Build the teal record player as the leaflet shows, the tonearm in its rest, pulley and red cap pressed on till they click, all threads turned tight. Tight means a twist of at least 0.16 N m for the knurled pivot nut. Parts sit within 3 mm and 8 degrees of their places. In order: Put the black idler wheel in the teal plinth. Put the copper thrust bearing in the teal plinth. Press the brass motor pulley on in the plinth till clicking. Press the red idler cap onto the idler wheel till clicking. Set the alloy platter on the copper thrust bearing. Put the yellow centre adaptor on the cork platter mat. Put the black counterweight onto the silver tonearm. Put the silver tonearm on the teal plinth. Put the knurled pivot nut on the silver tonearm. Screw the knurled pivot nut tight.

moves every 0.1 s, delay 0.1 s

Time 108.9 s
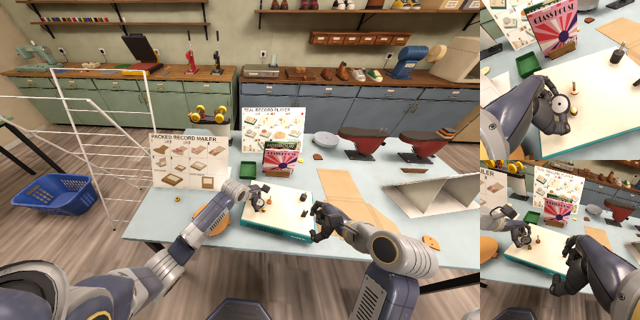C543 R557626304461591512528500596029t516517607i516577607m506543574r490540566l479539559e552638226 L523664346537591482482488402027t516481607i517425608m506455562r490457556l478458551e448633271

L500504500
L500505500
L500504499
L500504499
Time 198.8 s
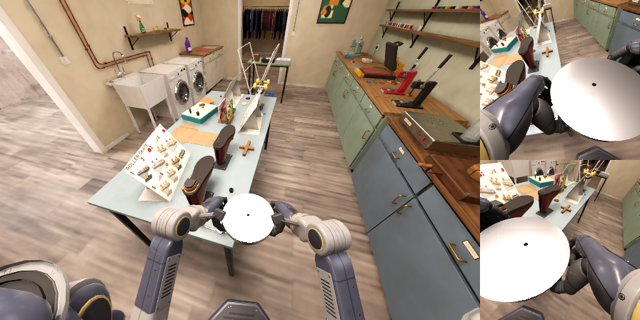C543 R526639312458591503508500600021t516521606i517572607m506543571r490541563l479539557e559638224 L489638315543590497492500400021t516478606i517428608m507456571r490459563l479461557e454638229

B482539470
B483536472
B484533475
B486531477
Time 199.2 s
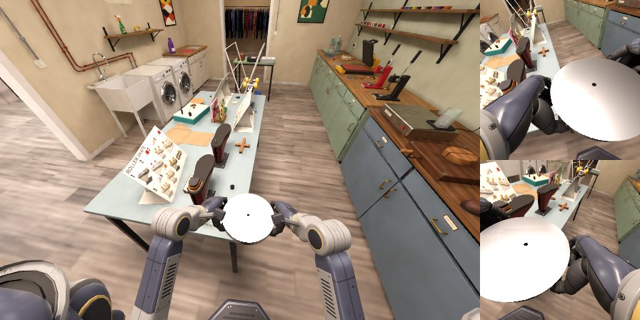C543 R527639312458591503508500600021t516521606i517572607m506543571r490541563l479539557e559638223 L490638315543590497492500400021t516478606i517428608m507456571r490459563l479461557e453638229

B488528479
B489524482
B490520484
B491517487
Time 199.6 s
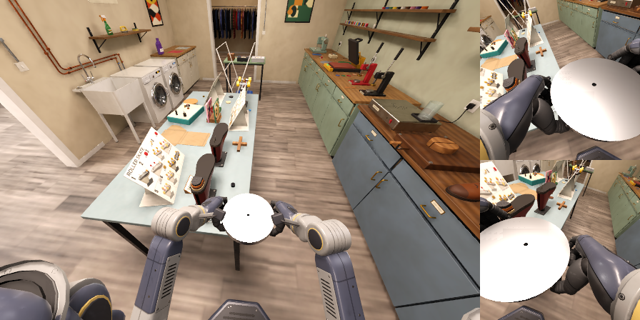C543 R527639312458591503508500600021t516521606i517572607m506543571r490541563l479539557e557638222 L490638315543590497492500400021t516478606i517428608m507456571r490459563l479461557e452638229

L502499498500500501500 B493514489
B495511492
B497507494
L501499500500500500500 B498504497
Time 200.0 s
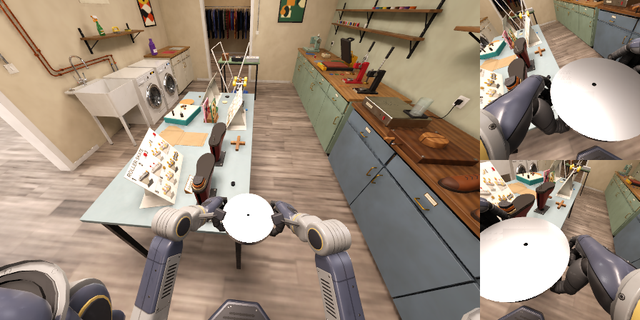C543 R527639312458591503508500600021t516521606i517572607m506543571r490541563l479539557e557638222 L490638315543590497492500400021t516478606i517428608m507456571r490459563l479461557e452638229

hold
B500504500
B500509500
B500515500
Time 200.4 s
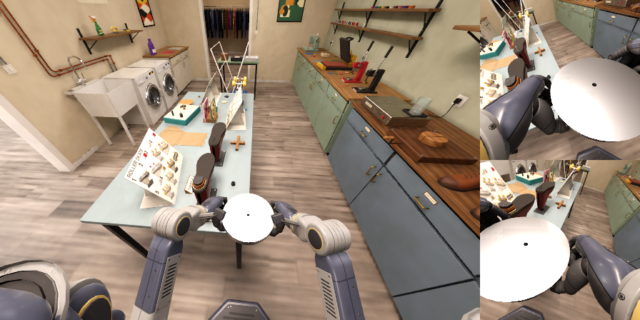C543 R526639312458591503508500600021t516521606i517572607m506543571r490541563l479539557e556638222 L489638315542590497492500400021t516478606i517428608m507456571r490459563l479461557e451638229

B500519501
B500524501
B500529500
B500533500
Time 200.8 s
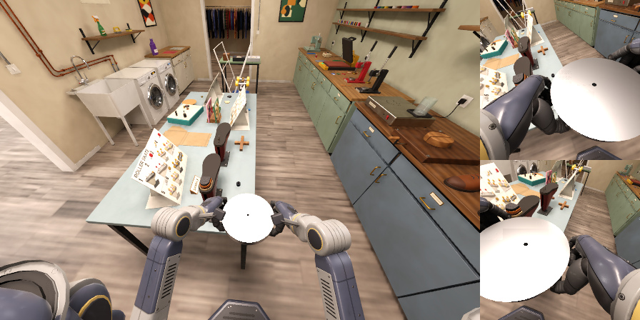C543 R526639312458591503508500600021t516521606i517572607m506543571r490541563l479539557e556638222 L489638315543590497492500400021t516478606i517428608m507456571r490459563l479461557e451638229

B500537500
B500541500
B500545500
B500549500
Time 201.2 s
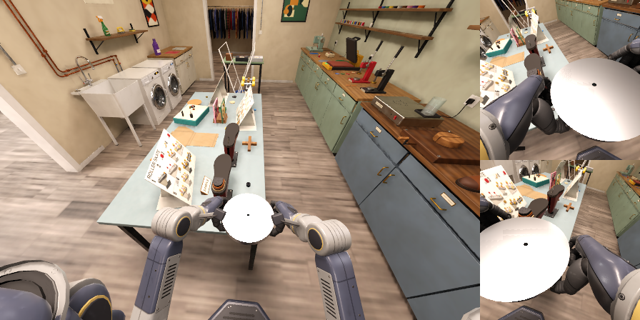C543 R526639312458591503508500600021t516521606i517572607m506543571r490541563l479539557e556638222 L489638315542590497492500400021t516478606i517428608m507456571r490459563l479461557e450638229

B500553500
B500556501
B500559501
B500561500
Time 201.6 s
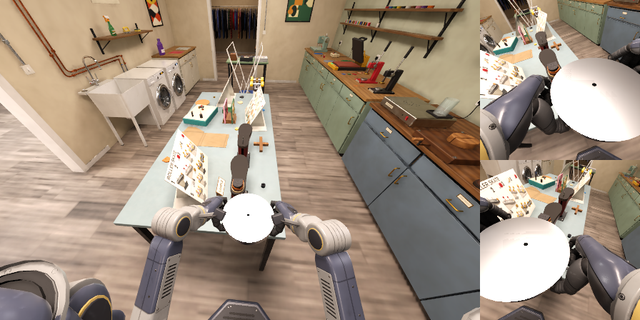C543 R526639312458591503508500600021t516521606i517572607m506543571r490541563l479539557e556638222 L489638315543590497492500400021t516478606i517428608m507456571r490459563l479461557e451638229

B500563500
B500566500
B500568500
B500569501
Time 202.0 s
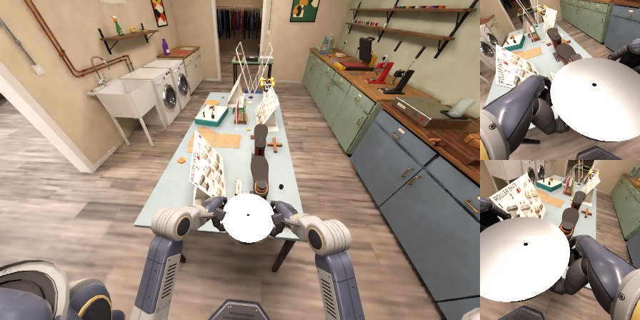C543 R526639312458591503508500600021t516521606i517572607m506543571r490541563l479539557e560638221 L489638315543590497492500400021t516478606i517428608m507456571r490459563l479461557e454638229

B500569501
B500570500
B500571500
B500571501
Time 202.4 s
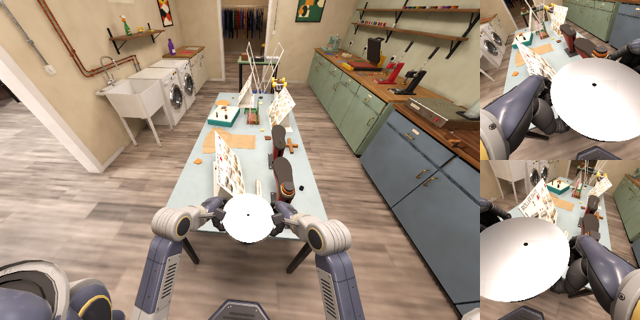C543 R526639312458591503508500600021t516521606i517572607m506543571r490541563l479539557e561638221 L489638315543590497492500400021t516478606i517428608m507456571r490459563l479461557e455638229

B500571501
B500570500
B500569500
B500567500
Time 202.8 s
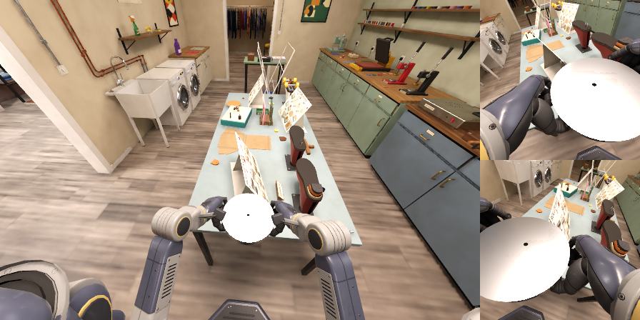C543 R526639312458591503508500600021t516521606i517572607m506543571r490541563l479539557e557638222 L489638315543590497492500400021t516478606i517428608m507456571r490459563l479461557e452638229

B500566500
B500564500
B500562501
B500559501
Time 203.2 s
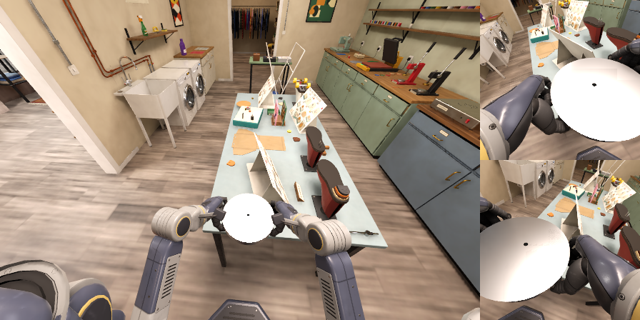C543 R526639312458591503508500600021t516521606i517572607m506543571r490541563l479539557e560638221 L489638315543590497492500400021t516478606i517428608m507456571r490459563l479461557e455638229

B500556500
B500553500
B500550500
B500546500
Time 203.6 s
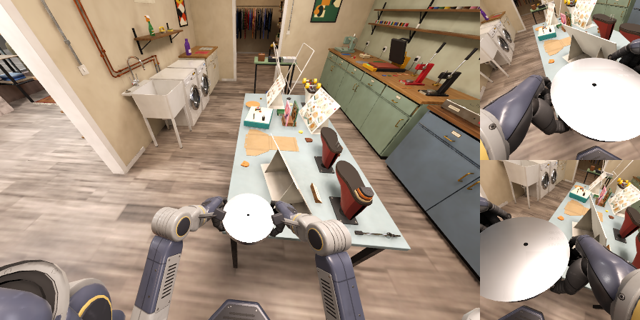C543 R527639312458591503508500600021t516521606i517572607m506543571r490541563l479539557e557638222 L490638315543590497492500400021t516478606i517428608m507456571r490459563l479461557e452638229

B500542500
B500538501
B500533501
B500529500
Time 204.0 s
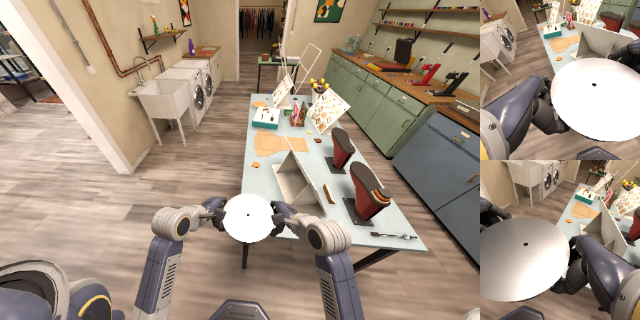C543 R527639312458591503508500600021t516521606i517572607m506543571r490541563l479539557e558638222 L490638315543590497492500400021t516478606i517428608m507456571r490459563l479461557e452638229

B500525500
B500520500
B500515500
B500510500
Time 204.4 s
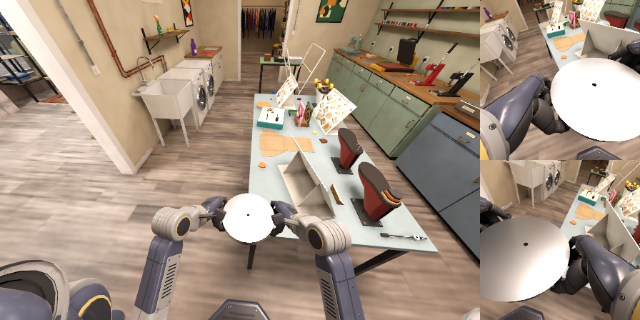C543 R527639312458591503508500600021t516521606i517572607m506543571r490541563l479539557e558638222 L490638315543590497492500400021t516478606i517428608m507456571r490459563l479461557e453638229

B500505500
B501502499
B502504498
B505508496
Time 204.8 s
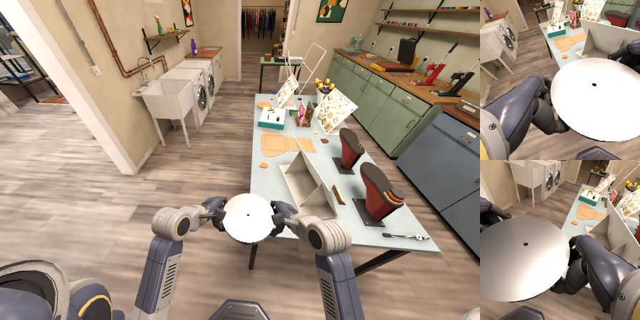C543 R526639312458591503508500600021t516521606i517572607m506543571r490541563l479539557e557638222 L489638315543590497492500400021t516478606i517428608m507456571r490459563l479461557e451638229

B509512493
B512515491
B514519489
B517523487
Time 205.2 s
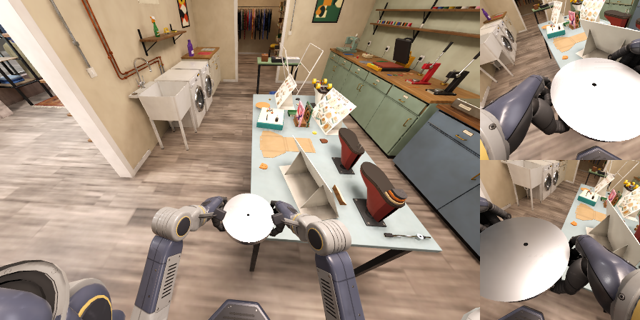C543 R526639312458591503508500600021t516521606i517572607m506543571r490541563l479539557e557638222 L489638315543590497492500400021t516478606i517428608m507456571r490459563l479461557e452638228

B520527484
B523530482
B525534480
B528537479
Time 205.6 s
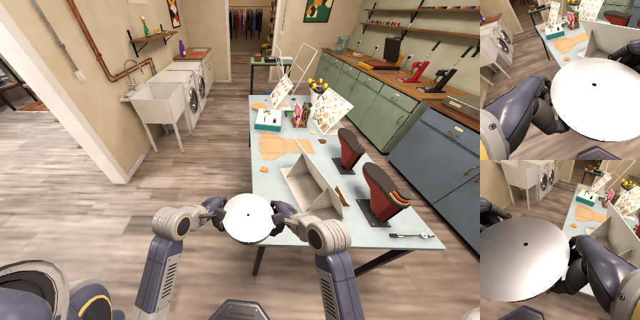C543 R526639312458591503508500600021t516521606i517572607m506543571r490541563l479539557e556638222 L489638315542590497492500400021t516478606i517428608m507456571r490459563l479461557e451638230

B530540477
B533542475
B535545474
B536547472
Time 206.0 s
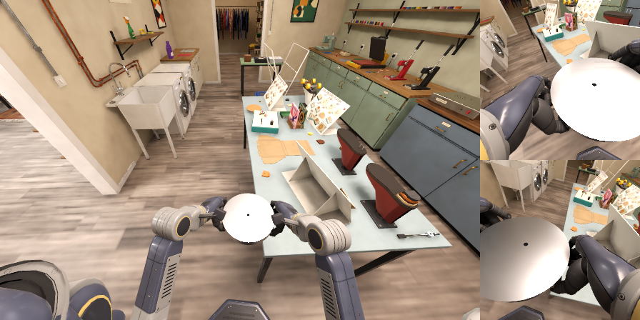C543 R526639312458591503508500600021t516521606i517572607m506543571r490541563l479539557e559638221 L489638315543590497492500400021t516478606i517428608m507456571r490459563l479461557e453638227

B538549471
B540551470
B541554469
B542555467
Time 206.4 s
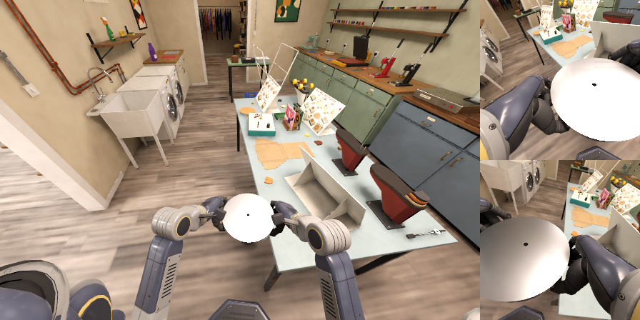C543 R526639312458591503508500600021t516521606i517572607m506543571r490541563l479539557e556638222 L489638315543590497492500400021t516478606i517428608m507456571r490459563l479461557e451638229

B544556466
B544557466
B545558466
B545558466
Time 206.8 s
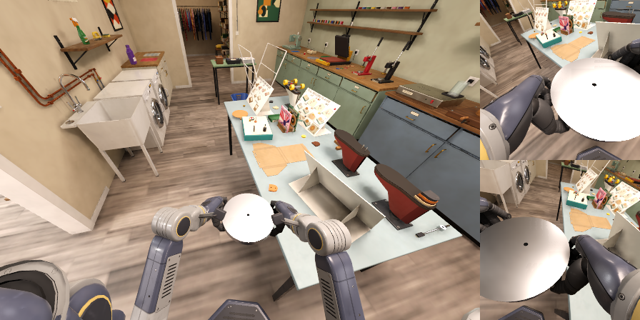C543 R526639312458591503508500600021t516521606i517572607m506543571r490541563l479539557e557638222 L489638315543590497492500400021t516478606i517428608m507456571r490459563l479461557e451638229

B546558466
B545559466
B545559465
B545557466
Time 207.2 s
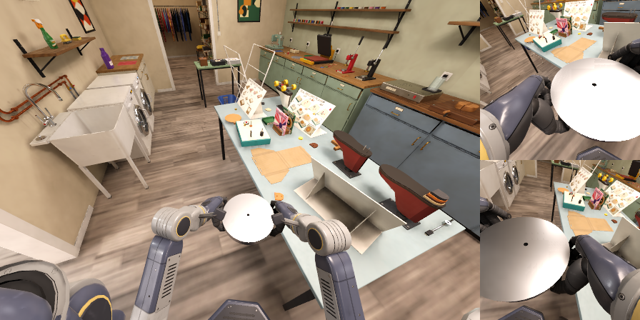C543 R526639312458591503508500600021t516521606i517572607m506543571r490541563l479539557e557638222 L489638315543590497492500400021t516478606i517428608m507456571r490459563l479461557e451638229

B544556467
B543556467
B542555467
B541553469
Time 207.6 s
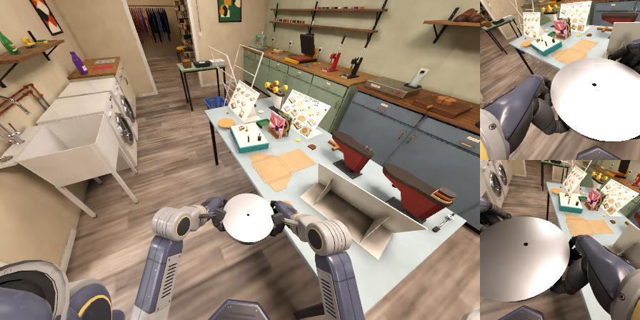C543 R526639312458591503508500600021t516521606i517572607m506543571r490541563l479539557e557638222 L489638315543590497492500400021t516478606i517428608m507456571r490459563l479461557e451638229

B540551470
B538549471
B536547472
B534544474
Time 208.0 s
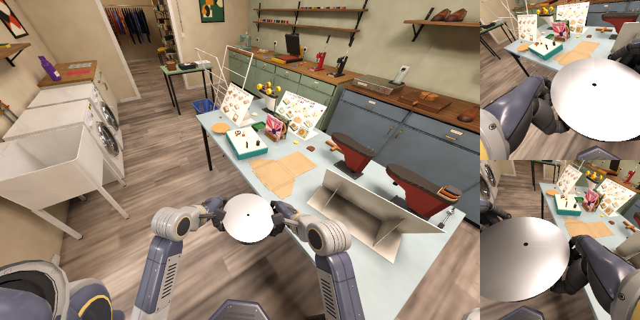C543 R527639312458591503508500600021t516521606i517572607m506543571r490541563l479539557e557638221 L490638315543590497492500400021t516478606i517428608m507456571r490459563l479461557e452638229

B532542476
B529539477
B527536479
B525532481
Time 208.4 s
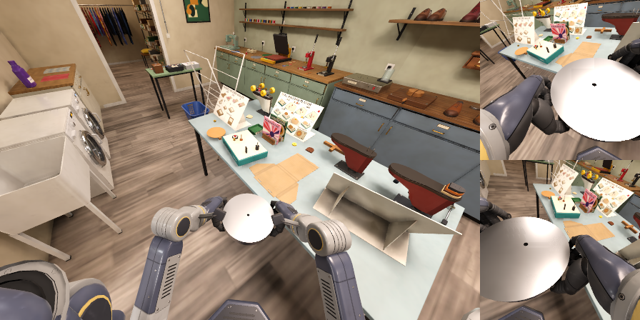C543 R527639312458591503508500600021t516521606i517572607m506543571r490541563l479539557e559638220 L490638315543590497492500400021t516478606i517428608m507456571r490459563l479461557e454638226

B522529483
B519526485
B517523487
B514519489
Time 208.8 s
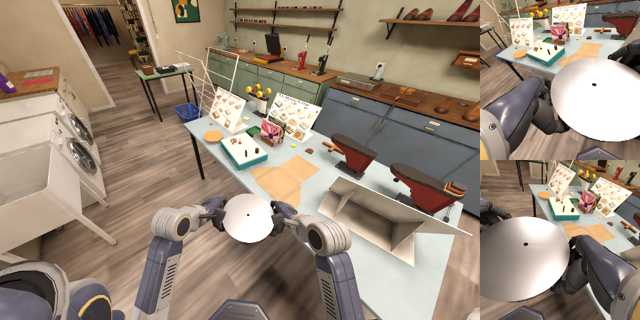C543 R526639312458591503508500600021t516521606i517572607m506543571r490541563l479539557e557638221 L489638315543590497492500400021t516478606i517428608m507456571r490459563l479461557e452638228

B511514491
B508510494
B505507496
hold
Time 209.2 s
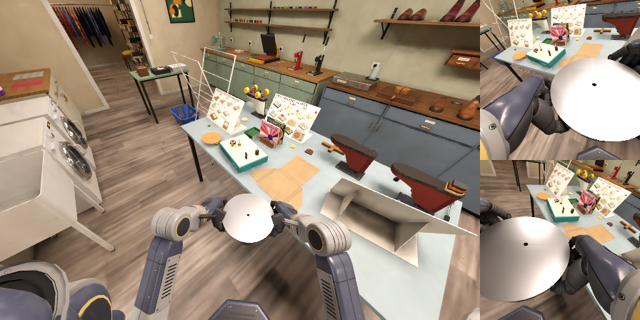C543 R527639312458591503508500600021t516521606i517572607m506543571r490541563l479539557e558638221 L490638315543590497492500400021t516478606i517428608m507456571r490459563l479461557e452638228

B501502499
B503505498
B507509495
B510513492
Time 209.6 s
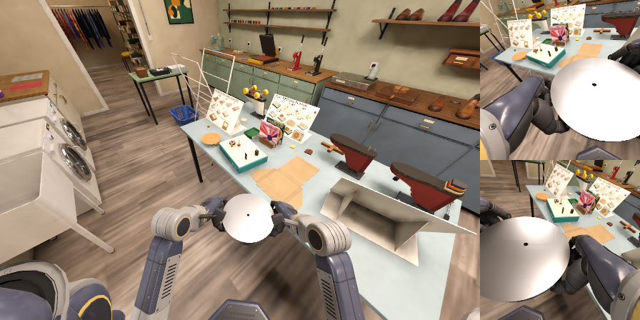C543 R526639312458591503508500600021t516521606i517572607m506543571r490541563l479539557e556638222 L489638315542591497492500400021t516478606i517428608m507456571r490459563l479461557e451638229

B513517490
B516521488
B519525486
B521528485
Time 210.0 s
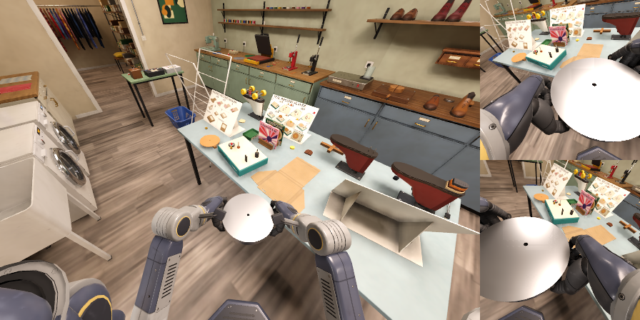C543 R526639312458591503508500600021t516521606i517572607m506543571r490541563l479539557e556638222 L489638315543590497492500400021t516478606i517428608m507456571r490459563l479461557e451638229

B524531483
B526535480
B529538478
B531541477
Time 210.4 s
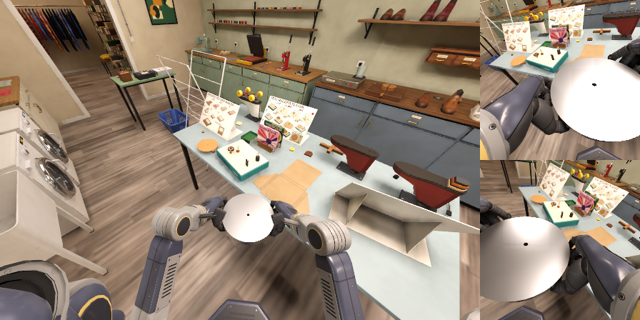C543 R526639312458591503508500600021t516521606i517572607m506543571r490541563l479539557e556638222 L489638315543590497492500400021t516478606i517428608m507456571r490459563l479461557e451638229

B534543476
B536546474
B537548472
B539550471
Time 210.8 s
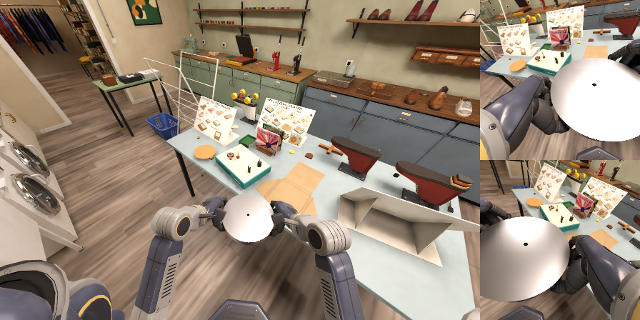C543 R526639312458591503508500600021t516521606i517572607m506543571r490541563l479539557e559638221 L489638315543590497492500400021t516478606i517428608m507456571r490459563l479461557e453638227

B541552470
B542554470
B543555469
B544556468
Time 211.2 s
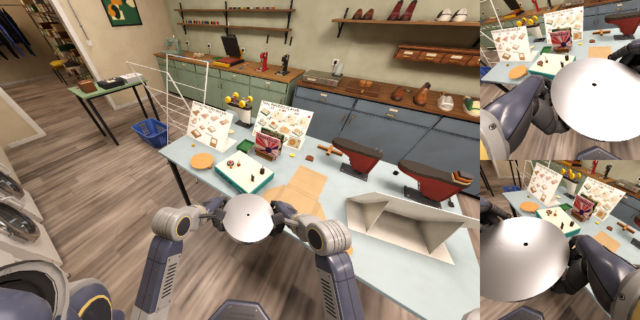C543 R526639312458591503508500600021t516521606i517572607m506543571r490541563l479539557e560638220 L489638315543590497492500400021t516478606i517428608m507456571r490459563l479461557e454638226

B545557467
B545558467
B545559467
B545559466
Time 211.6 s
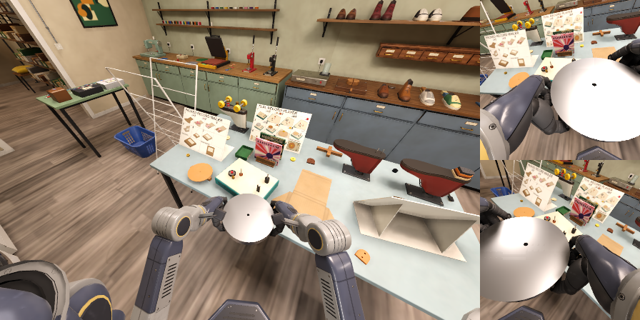C543 R526639312458591503508500600021t516521606i517572607m506543571r490541563l479539557e557638222 L489638315543590497492500400021t516478606i517428608m507456571r490459563l479461557e451638229

B546558466
B546557467
B545557468
B544556468
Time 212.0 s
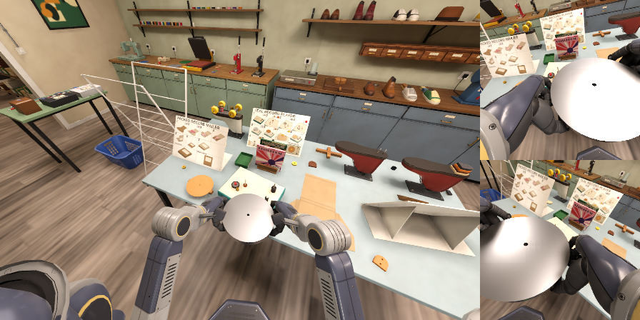C543 R526639312458591503508500600021t516521606i517572607m506543571r490541563l479539557e557638222 L489638315543590497492500400021t516478606i517428608m507456571r490459563l479461557e451638229

L501499498 B543555468
B542554469
B540553470
B539550472
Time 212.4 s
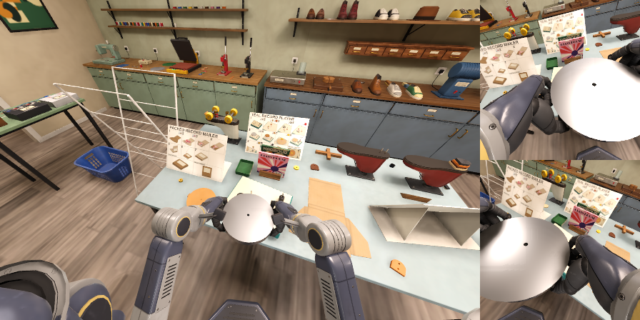C543 R526639312458591503508500600021t516521606i517572607m506543571r490541563l479539557e557638222 L489638315543590497492500400021t516478606i517428608m507456571r490459563l479461557e452638229

B537548473
B535546474
B533543475
B532540477
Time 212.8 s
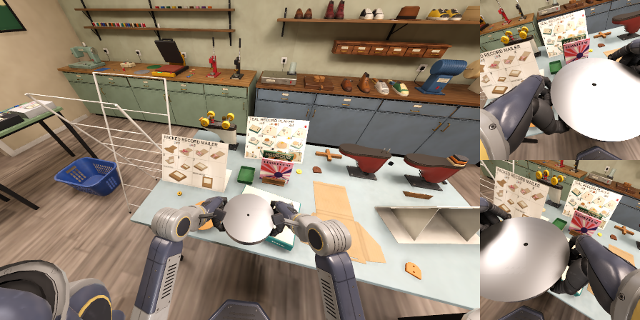C543 R527639312458591503508500600021t516521606i517572607m506543571r490541563l479539557e557638221 L490638315543590497492500400021t516478606i517428608m507456571r490459563l479461557e452638228

B529538479
B526535480
B524531482
B521528484
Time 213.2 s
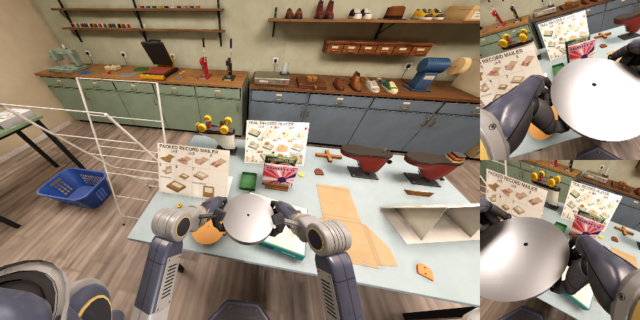C543 R527639312458591503508500600021t516521606i517572607m506543571r490541563l479539557e557638221 L490638315543590497492500400021t516478606i517428608m507456571r490459563l479461557e452638228

B518524487
B516521489
B513517490
B510513492
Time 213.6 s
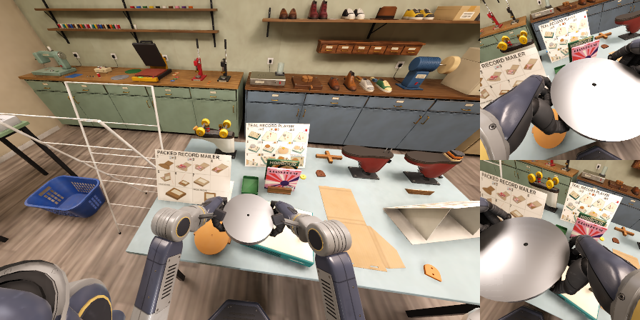C543 R526639312458591503508500600021t516521606i517572607m506543571r490541563l479539557e558638221 L489638315543590497492500400021t516478606i517428608m507456571r490459563l479461557e453638227

B507509495
B504505497
hold
hold
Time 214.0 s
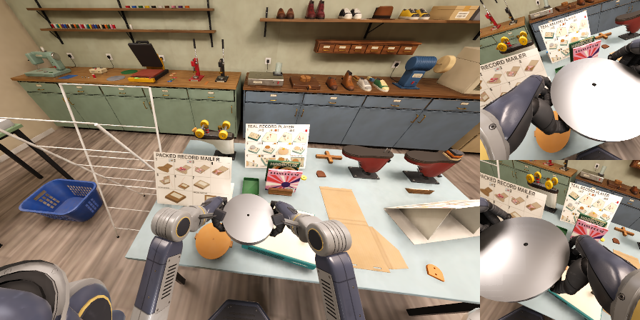C543 R527639312458591503508500600021t516521606i517572607m506543571r490541563l479539557e557638221 L490638315543590497492500400021t516478606i517428608m507456571r490459563l479461557e452638228

hold
hold
hold
R503503500500503500500i500499500m500500499r500500499 L503504504500503500500t501499500
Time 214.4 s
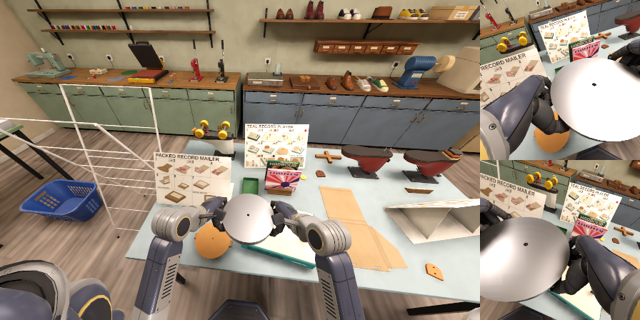C543 R526639312458591503508500600021t516521606i517572607m506543571r490541563l479539557e556638222 L489638315543590497492500400021t516478606i517428608m507456571r490459563l479461557e451638229

R507507499500506500500t501500500i499500500m500501500r501500500 L508509509500506500500t501500500i500500499
R511511500500509500500t500497501i499503501m500500502r500500502l500500502 L513512513500509501500t500503501i500497500m500500502r500500502l500500502
R514514501501511500500t499495501i499505500m500500504 L517514516500511501500t500505501i499495500m500500503
R514516501501512499500 L518515518500512500500t500505500i500495500m500500503
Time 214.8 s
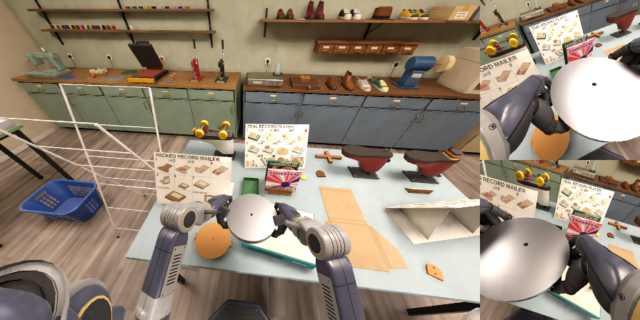C543 R530642313458590507518500598024t516520606i516574608m506543572r490541564l479539558e557637218 L494643320542591492482500402023t516479607i517427607m507457572r490459564l478461558e450639234

R513516501500513499500t500496501i500503500r500500502l500500501 L517515518501512500500t500504500i500496500r500500502l500500501
R512515501500513500500t501498500i500502500 L517515518501512500500t500503500i500497500
R512515501500512500500 L518515517500512500500
R513516501500512500500 L519515517500512499500
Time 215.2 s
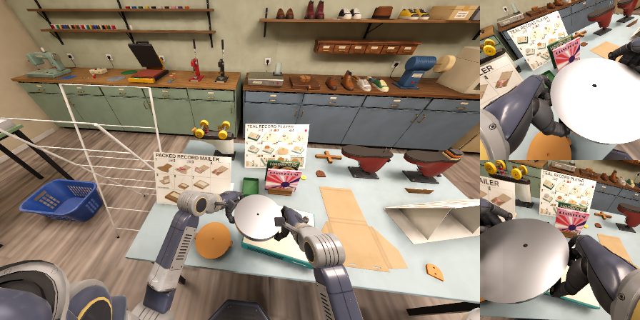C543 R537651314461591516538500592030t516516607i516578608m506543574r490541566l478539559e558635209 L503651329539591483461499408031t515484607i516422608m507456574r490459566l478461559e446639248

R512515501500512500500 L519515517501512499500t501501499
R511515502500512500500t500502500i500498500 L519515517501512500500t501498500i500502500
R511515502500512499500t500504500i500495499m500500497r500500498l500500498 L520515517500511500500t501495500i501505499m500500498r500500498l501500499
R511516502500512499500t501505499i501494498r500500497l501500497 L520515517500511500500t501494499i501506498m500500497r500500497l501500497
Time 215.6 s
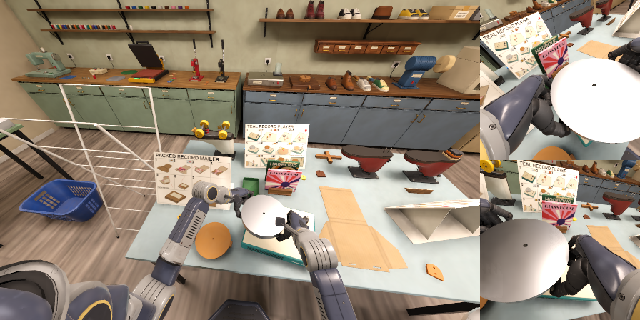C543 R542658316464591523555500584028t515517607i516577608m506543574r490541566l478539559e558634207 L511658336535590476445499417029t516483607i516423608m507456574r490459566l478461559e445636261

R511515503501512500500i501496499m500500497 L520515516501512500500i501505499m500500497
R510515503501513500500t501501500i500499500m500500497r500500497l501501498 L521515515501512500500t501498499i500501500m500500497r500500497
R509515503500512500500i500501501m500500497r500500497l500500498 L521515515501512500500t500501500m500500497r500500497l500500498
R509516503500512500500t500498500m500500497l500501498 L521515515501511499500i499498500m500500497
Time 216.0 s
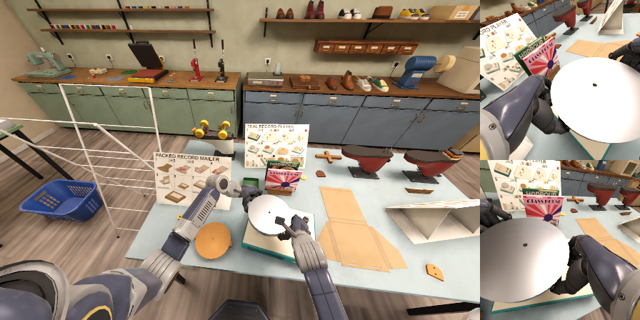C543 R546665317469591529568500573024t516520607i516574607m506543570r490541562l479540556e557634206 L519665343531591471432499427023t516479606i517426607m507456570r491460563l479461556e446632272

R509517503500511499500i500501500m500500499r500501499 L520516514500510499500t501502500r499499498l500499499
R506519502500508499500i500501500m500500501l500500501 L514519509500507500500i500498500m500500501r499499500
R503522501500505500500m500500502r500500502l500499502 L507522505501504500500t501502500r500500501l500500501
R501522499i500501500m500500502 L502521501m500500503r500500502l500501502
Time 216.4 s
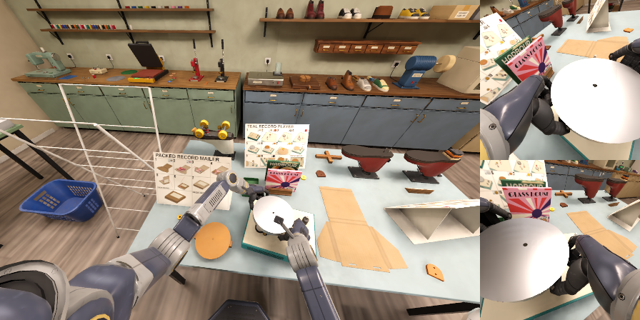C543 R549673319473591533577500563026t516518606i516576607m506543569r490541561l479540555e556634207 L526673348527590466422499437026t516481606i516424607m507456568r490459561l479460555e451626283

R499518498t501499500m500500502l500500502 L500518499r500500502
R499510498r500500501 L499510498m500500502r500500502l500500502
Rt500499500r500500501
Rm500500501 Lm500500501
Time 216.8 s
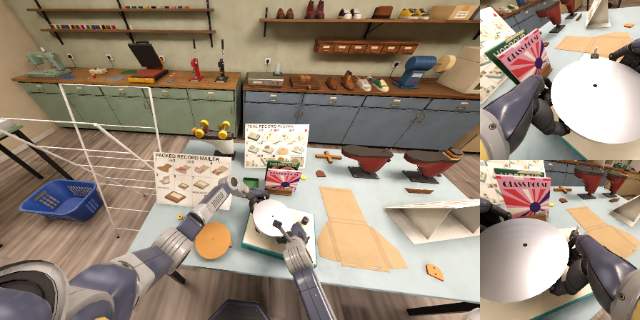C543 R550680319473591533578500562027t516518606i516576608m506543571r490541563l478540557e556634207 L527680348527590467422500437027t516482607i516424607m507456571r490459563l478460557e453625284

Rr500500501l501499501 Lr500500501
R500499499m500500501 L500499499m500500501
R501501499 L501501499
R503504499 L502503499500501500500
R502505499 L502504499l501501501
